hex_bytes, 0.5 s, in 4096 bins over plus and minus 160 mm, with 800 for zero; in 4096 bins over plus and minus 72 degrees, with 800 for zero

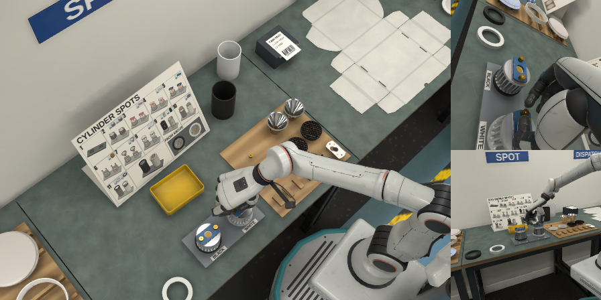R 90 1480 530, 0 100 1, -96 0 -29, 7, tips 24 47 154, 25 88 157, 9 61 105, -14 57 94, -30 56 84. Base. Camera 1566, 4 89 45, 100 -4 0

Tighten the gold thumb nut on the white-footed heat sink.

7FE802805800800800FEF80B83F7FF80A7C3808800800800800800800800800800800800800
